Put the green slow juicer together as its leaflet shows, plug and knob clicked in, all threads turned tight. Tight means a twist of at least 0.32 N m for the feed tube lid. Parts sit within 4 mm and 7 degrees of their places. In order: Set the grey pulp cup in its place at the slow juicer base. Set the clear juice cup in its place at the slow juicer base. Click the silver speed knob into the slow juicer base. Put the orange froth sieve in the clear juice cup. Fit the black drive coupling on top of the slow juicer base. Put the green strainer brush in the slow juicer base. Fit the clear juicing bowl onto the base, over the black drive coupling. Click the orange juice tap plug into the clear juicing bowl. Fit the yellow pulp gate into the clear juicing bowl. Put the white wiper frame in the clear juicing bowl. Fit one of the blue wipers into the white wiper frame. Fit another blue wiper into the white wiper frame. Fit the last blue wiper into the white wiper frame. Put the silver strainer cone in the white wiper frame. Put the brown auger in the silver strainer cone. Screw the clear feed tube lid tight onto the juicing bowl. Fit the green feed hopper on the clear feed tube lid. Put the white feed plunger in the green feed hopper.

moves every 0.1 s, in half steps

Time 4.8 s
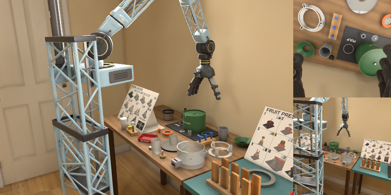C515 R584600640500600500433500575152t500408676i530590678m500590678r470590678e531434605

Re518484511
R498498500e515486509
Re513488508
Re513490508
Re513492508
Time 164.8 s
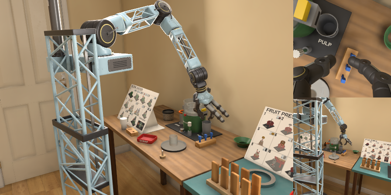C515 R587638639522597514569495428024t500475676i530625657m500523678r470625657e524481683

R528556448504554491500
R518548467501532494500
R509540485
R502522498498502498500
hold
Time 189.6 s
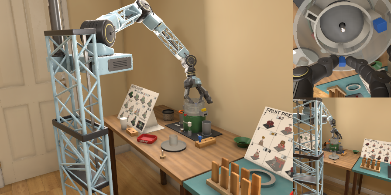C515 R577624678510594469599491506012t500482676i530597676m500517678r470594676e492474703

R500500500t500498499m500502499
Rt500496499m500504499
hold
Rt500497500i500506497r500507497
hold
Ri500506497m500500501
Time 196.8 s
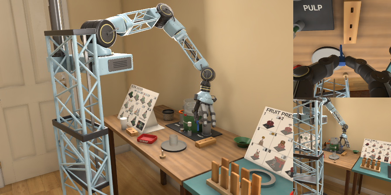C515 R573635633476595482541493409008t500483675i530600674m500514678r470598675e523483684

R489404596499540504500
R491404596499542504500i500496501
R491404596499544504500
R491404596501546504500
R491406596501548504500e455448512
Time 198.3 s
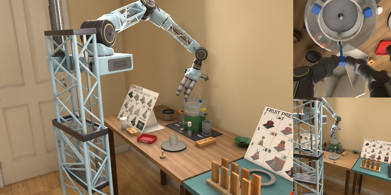C515 R566611695467594509454493411008t500483675i530595676m500514678r470595676e500471697

hold
hold
R500500498
hold
R500504498500496500500
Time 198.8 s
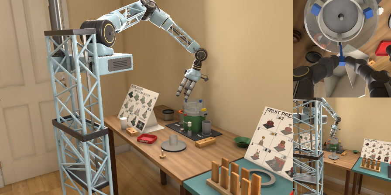C515 R566611695468594509455493411008t500483675i530595676m500514678r470595676e501471697

R502508498500494500500
R502512498500494500500
R500512498
R498512498
R500500500
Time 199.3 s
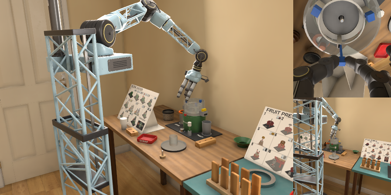C515 R566613695467594509457493410007t500483675i530595676m500514678r470595676e502473697

R500498500
hold
R498500500
hold
hold
hold
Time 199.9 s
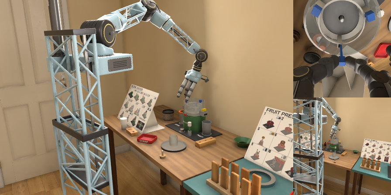C515 R566613695467594508457493410008t500483675i530595676m500514678r470595676e502473697

R500498500
R500496500
R500496500498500500500
R498498500
R498502502498498500500
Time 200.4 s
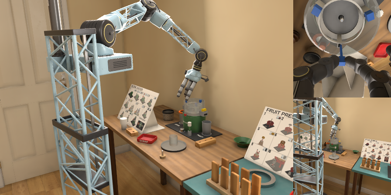C515 R566613695467594508457493410008t500483675i530595676m500514678r470595676e501473698

R500508500
R500512500
R500512498
R500500500
hold
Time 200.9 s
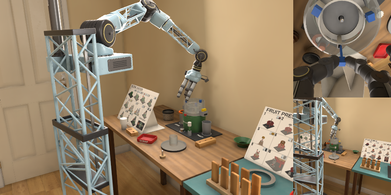C515 R566613695468594507458492409007t500483675i530595676m500514678r470595676e501473698

hold
hold
hold
hold
R498500500
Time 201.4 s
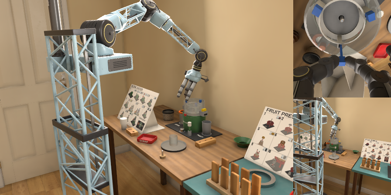C515 R566613695467594507458492409008t500483675i530595676m500514678r470595676e501473698

R498498500
R498496500
hold
R500500498
R500506498
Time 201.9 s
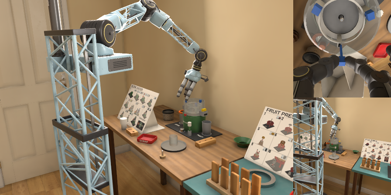C515 R566613695467594507458492409008t500483675i530595676m500514678r470595676e501472698

R500510498
R500512500
R500516500
R500500500
hold
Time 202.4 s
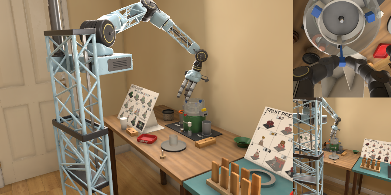C515 R566613695467594507458492409007t500483675i530595676m500514678r470595676e502473697

hold
hold
hold
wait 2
R498504500
hold
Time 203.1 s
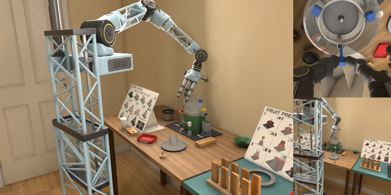C515 R566613695468594507458492409007t500483675i530595676m500514678r470595676e501473697

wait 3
R500502500
hold
R500500500
R498498498
R498500498
R498500500
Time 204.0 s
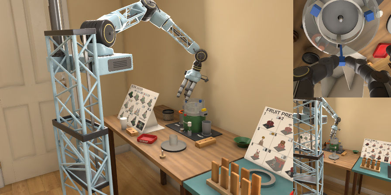C515 R566613695467594507458492409008t500483675i530595676m500514678r470595676e501472697

R497498504
hold
R500502502
R500506500
R500508500502500502500
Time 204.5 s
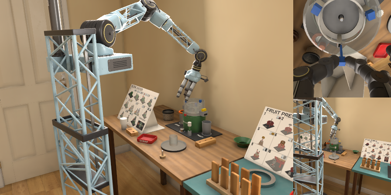C515 R565613695467594507458492409007t500483675i530595676m500514678r470595676e501472697

R500508500
R502506498
R500504498
R500502502
hold
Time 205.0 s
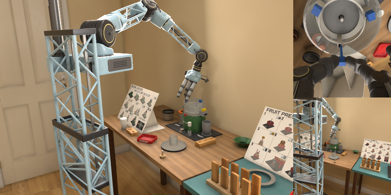C515 R566613695467594508458493409008t500483675i530595676m500514678r470595676e502473697

R498504502
R498506500
hold
R500508500
R502506500
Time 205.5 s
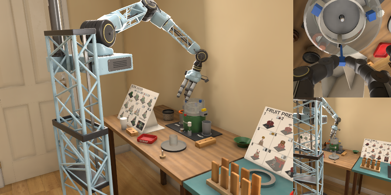C515 R566613695467594508458493409007t500483675i530595676m500514678r470595676e502473697

R500504498
hold
R496504499
hold
R498506500
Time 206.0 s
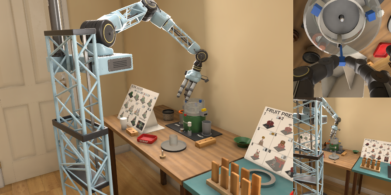C515 R566613695467594508458493409007t500483675i530595676m500514678r470595676e502472697

hold
R500504498
R501502496
hold
R501502496
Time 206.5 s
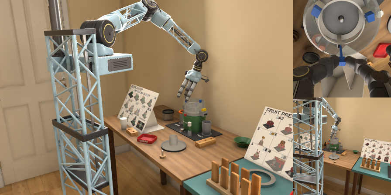C515 R566613695467594508458493409008t500483675i530595676m500514678r470595676e503472697

R496500497
R496502497
R498504500
hold
R502506500
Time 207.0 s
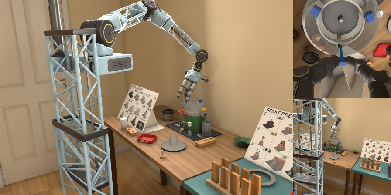C515 R566613694467594508458493409007t500483675i530595676m500514678r470595676e503472696

hold
R496502499
R494502499
R494502499
R496500501
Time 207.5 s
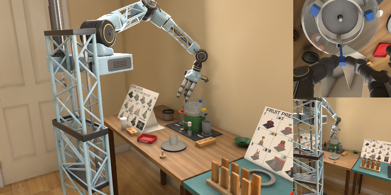C515 R565613694467594508458493409008t500483675i530595676m500514678r470595676e502472697

R497500504
R500502502
R502504500
hold
hold
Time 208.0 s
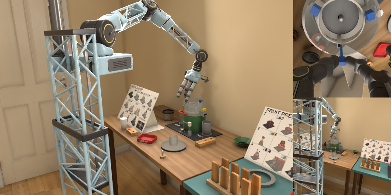C515 R565613695467594508458492409008t500483675i530595676m500514678r470595676e502472697

R498506500
R498504500
R497502504
R499502504
R500500502
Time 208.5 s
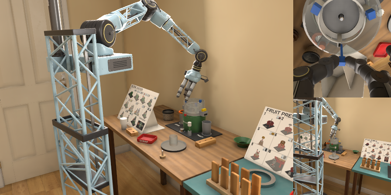C515 R565613695467594508458492409008t500483675i530595676m500514678r470595676e502472697

R502498502
R502502502
R500504500
R498506498
R500506500
